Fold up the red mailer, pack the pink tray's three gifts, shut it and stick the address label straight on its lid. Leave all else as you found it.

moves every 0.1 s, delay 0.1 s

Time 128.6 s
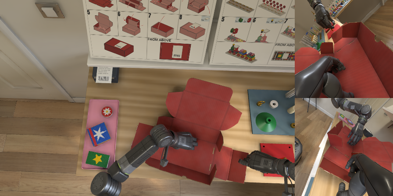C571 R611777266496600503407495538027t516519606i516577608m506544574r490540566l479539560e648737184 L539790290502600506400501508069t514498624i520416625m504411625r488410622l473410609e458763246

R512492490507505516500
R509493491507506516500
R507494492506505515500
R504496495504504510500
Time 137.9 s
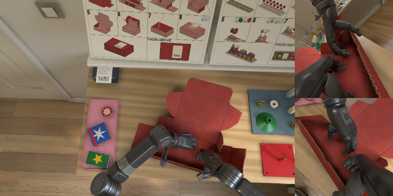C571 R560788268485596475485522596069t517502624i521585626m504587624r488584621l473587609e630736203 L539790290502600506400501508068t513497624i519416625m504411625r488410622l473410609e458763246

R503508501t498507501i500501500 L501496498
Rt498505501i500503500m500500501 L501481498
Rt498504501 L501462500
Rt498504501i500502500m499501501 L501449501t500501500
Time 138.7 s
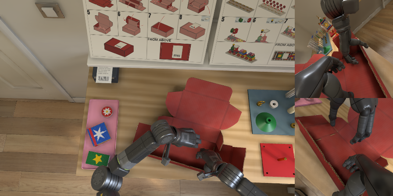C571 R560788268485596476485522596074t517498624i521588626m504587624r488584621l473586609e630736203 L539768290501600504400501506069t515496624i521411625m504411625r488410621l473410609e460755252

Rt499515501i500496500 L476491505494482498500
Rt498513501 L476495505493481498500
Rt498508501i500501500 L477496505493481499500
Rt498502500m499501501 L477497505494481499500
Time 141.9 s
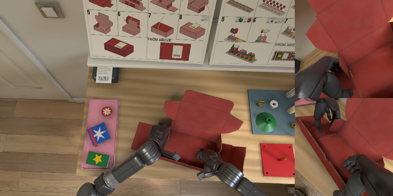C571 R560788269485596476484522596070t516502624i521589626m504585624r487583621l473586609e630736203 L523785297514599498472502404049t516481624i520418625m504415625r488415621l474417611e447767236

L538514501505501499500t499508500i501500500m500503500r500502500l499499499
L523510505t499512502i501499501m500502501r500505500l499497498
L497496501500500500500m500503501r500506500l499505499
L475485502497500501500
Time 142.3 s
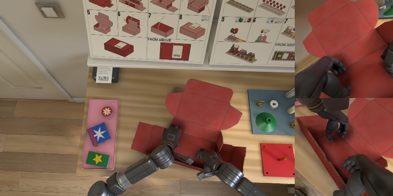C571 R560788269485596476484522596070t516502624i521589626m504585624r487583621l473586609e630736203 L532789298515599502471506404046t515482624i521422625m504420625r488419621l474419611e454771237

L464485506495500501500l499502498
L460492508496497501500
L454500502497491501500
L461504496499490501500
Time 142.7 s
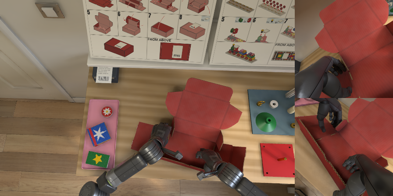C571 R560788269485596476484522596070t516502624i521589626m504585624r487583621l473586609e630736203 L516785300514599497476500403045t515483625i521423626m504423625r488422622l473421609e443766235

L477503495
L494500498500498500500
hold
hold
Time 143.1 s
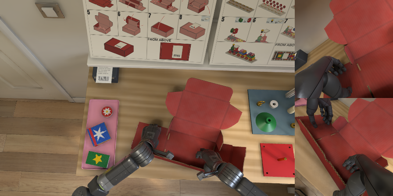C571 R560788269485596476484522596070t516502624i521589626m504585624r487583621l473586609e630736203 L510785299514599497481500402045t515483625i521423626m504423625r488422622l473421609e439765232

L487503492500492500500
L472506483500485500500
L464506476500480500500e471497475
L466503474500481500500e474495476
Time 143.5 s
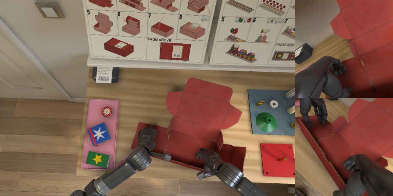C571 R560788269485596476484522596070t516502624i521589626m504585624r487583621l473586609e630736203 L501787294515599500497500400045t515483625i521423626m504423625r488422621l473421609e432765226

L471501473500481501500
L479500473499482501500
L500500475497485500500
L520499482495488499500
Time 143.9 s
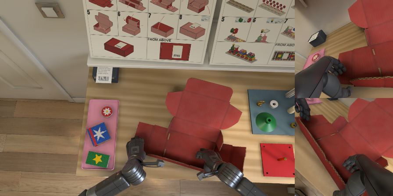C571 R560788269485596476485522596070t516502624i521589626m504585624r487583621l473586609e630736203 L493788284514599502521499402045t515483625i521423626m504423625r488422622l473421609e428766220

L528500501494493499500
L523501520492497499500
L521501530490500498500
L524499527489501497500t500497500i500503500m500503500r500503500l500502500
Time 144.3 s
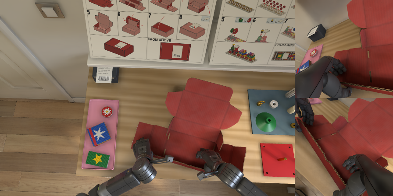C571 R560788269485596476484522596070t516502624i521589626m504585624r487583621l473586609e630736203 L502788288516598493527489404045t514484625i521423626m504423625r488422621l473421609e440770228

L530498512489505497500t501500500i500506500m500505500r500505500l500505500
L533498498490510498500i500508500m500507500r500507500l500507500
L532499489493514499500t502501500l500505500
L529498488496517499500i500506500m500505500r500505500l500505500
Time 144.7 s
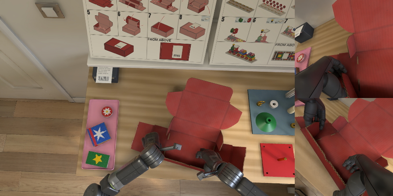C571 R560788269485596476484522596070t516502624i521589626m504585624r487583621l473586609e630736203 L512788290518596479518476405037t513482624i521430626m504429625r488428622l473427609e449771235

L525498489498518500500t502499500i500501500m499500500r500505500l500505500
L523498490500518500500t503491499i500505499m500502499
L522498489500518499500t504480496i500510497m500505498
L521499488500518497500t505472491i499516495m500509497
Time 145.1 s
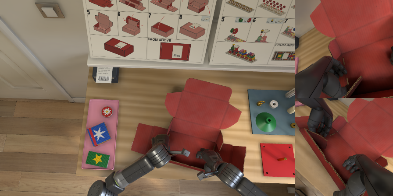C571 R560788269485596476484522596071t516501624i521589626m504585624r487582621l473586609e630736203 L522787285512596473492474404020t514471623i521437625m504433624r488434621l473432609e455770238

L519499487500517495500t504476492i499514496m500509498
L515499488500516495500t502487495i500506498
L504494497500513499500t499518507i501489503m500495503
L493486507502510504500t499523508
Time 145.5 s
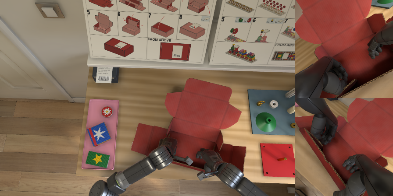C571 R560788269485596476484522596071t516501624i521589626m504585624r487582621l473586609e630736203 L528787281511595470472474407000t516454618i521444623m504441622r488434621l473432609e455771238

L489470508508509503500t499525507
L492458501513510499500t499517503i500496501r500499500l500499500
L494456496515511495500t500517500i500493500m500493500r500494500l500494500e481486503
L493463495513513494500t500520498i500489500m500488500r500489500l500489500
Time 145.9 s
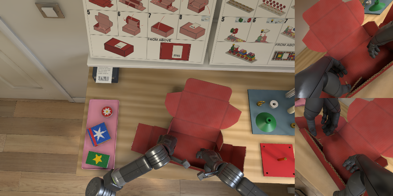C571 R560788269485596476484522596071t516501624i521589626m504585624r487582621l473586609e630736203 L524776283506598480461484409028t514478626i521434625m504434625r488433621l473432609e452766241

L487474499510516495500t501516498m500490500
L481483503507519496500t500499499
L475490506505521498500t500491500
L471493506504521498500t500490500
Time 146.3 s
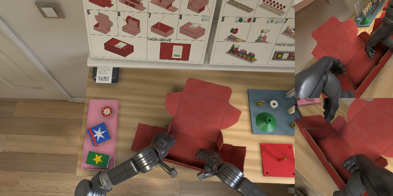C571 R560788269485596476484522596071t516501624i521589626m504585624r487582621l473586609e630736203 L518766284509599492438499422050t515489624i521424625m504423626r488423622l473421609e440760238

L470495507503521498500
L471496508503520499500
L474498508503520499500
L476499508503521499500t500499500
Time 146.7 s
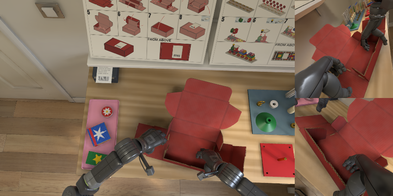C571 R560788269485596476485522596071t516501624i521589626m504585624r487582621l473586609e630736203 L507765287509599493421503439045t515484624i521424625m504423626r488423622l473421609e432757235

L478502509503521499500
L480503510504521499500
L482505511504521499500
L482507513503521500500
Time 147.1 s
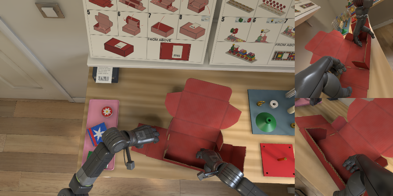C571 R560788269485596476484522596071t516501624i521589626m504585624r487582621l473586609e630736203 L498766291509599496406507467045t515483624i521424625m504423626r488423622l473421609e429754233

L483509514503521500500
L485510515503521500500
L486511516503521499500
L487512518503521500500
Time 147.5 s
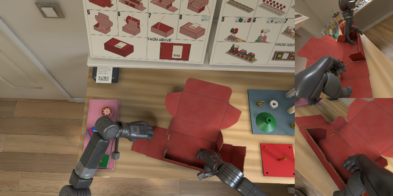C571 R560788269485596476484522596071t516501624i521589626m504585624r487582621l473586609e630736203 L492770297509600497401509494045t515483624i521424625m504423626r488423622l473421609e432753237

L488515518503521500500
L489515517503520500500
L493510511502513500500
hold
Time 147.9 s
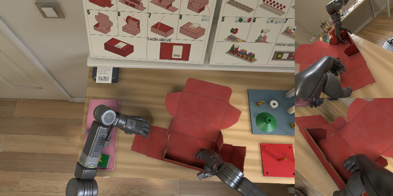C571 R560788269485596476484522596071t516501624i521589626m504585624r487582621l473586609e630736203 L487775303509600498402509518045t515483624i521424625m504423626r488423622l473421609e437752242

hold
hold
Lt500501500i500498500
Lt500507501i499491501m500510495r500506498l500501500
Lt499517501i496481501m501523480r500522488l502516497
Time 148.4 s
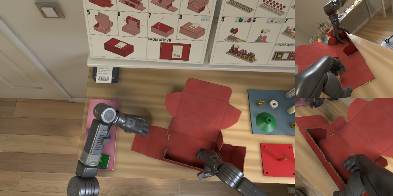C571 R560788269485596476484522596071t516501624i521589626m504585624r487582621l473586609e630736203 L487775303509600498402509520045t515483624i521423625m504423626r488423622l473421609e438752244

Lt500524499i495477499m502530462r501534468l505534483
Lt500522498i495481498m502522458r502529453l506538461
Li497489498m501510470r502515462l504522457
Lr501503481l501506469
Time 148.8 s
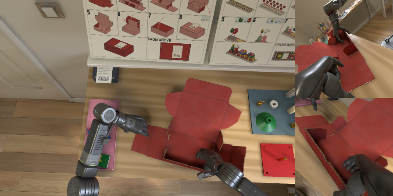C571 R560788269485596476484522596071t516501624i521589626m504585624r487582621l473586609e630736203 L487775303509600498402509520068t515509624i516397624m506456583r489460581l479460582e438752244

Lm500500495
Lr500499495l500499495
L500509499t500490501i500505501
L500527498500498500500t500485501i500510501
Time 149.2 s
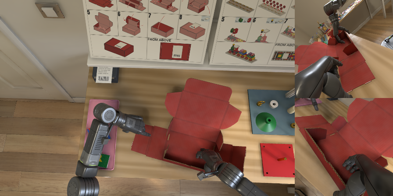C571 R560788269485596476484522596071t516501624i521589626m504585624r487582621l473586609e630736203 L487775303509600498402509520070t515512623i515396624m506456574r490460568l478461560e438752243

L501541498t500485499i500512501r500500499
L502544498t500489493i500508499
L502535499t501489487i500508491
L502526499t501489485i500510485
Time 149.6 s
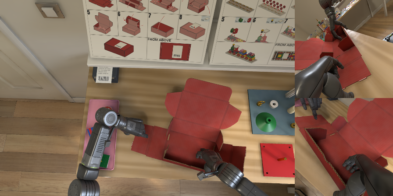C571 R560788269485596476484522596071t516501624i521589626m504585624r487582621l473586609e630736203 L487788303509600498402509518047t515495622i515409626m506456574r490460566l478461559e439756241

L504517498t500494491i501511483
L506512498t500495494i500508493
L509506497i500505498
L512505496t499498499i500502499
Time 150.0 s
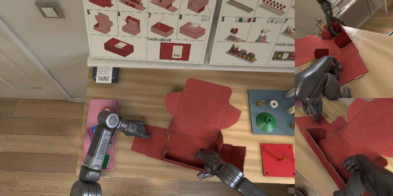C571 R560788269485596476484522596071t516501624i521589626m504585624r487583621l473586609e630736203 L488794303509600499402509518031t516485608i516421609m506456574r490460566l478461559e440759240

L511500496500500501500t500499499i500501498
L510492497500500503500
L510485497501500504500i500500499
L513479496501500505500t501498499
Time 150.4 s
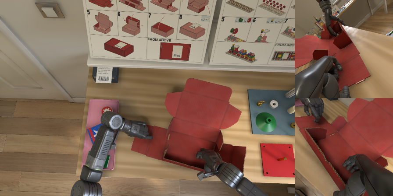C571 R560788269485596476485522596071t516501624i521589626m504584624r487582621l473586609e630736203 L491794302506600499402506518030t515485607i516423607m506456574r490460566l478461559e440759240

L516479495501500505500
L519480494501500506500t501497498
L521483494501500506500t501496498
L522485493501500506500
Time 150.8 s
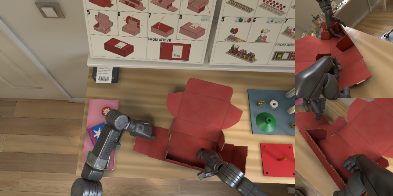C571 R561788269485596476485522596070t515501624i521589626m503584624r487582621l473586609e630736202 L495787301499600500402499517030t516485608i516423607m506456574r490460566l478461559e441757242

L523488493501500505500
L525490492501501506500t500495497
L516496495500501503500
L498502500499501498500
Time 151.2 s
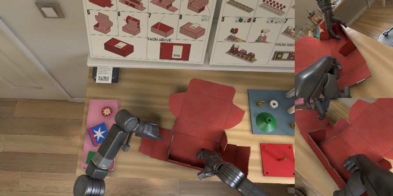C571 R561788269485596476485522596069t515502624i521588626m503584624r487582621l473586609e630736203 L502781299490599503402490517029t516484607i516423607m506456574r490460566l478461559e445755245

L481505504498500494500
L473499506498500494500
L470490508499499494500t500502500
L468484507499499493500t500503501
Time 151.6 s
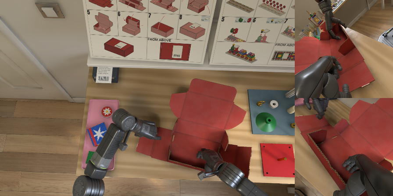C571 R561788269485596476485522596069t515502624i521588626m503583624r487581621l473586609e630736203 L496782301496600501402496518024t516479605i516423607m506456574r490460566l478461559e441754243

L470483505499498490500t500503501
L473485502498497487500
L479488500498495484500
L483490498498494483500
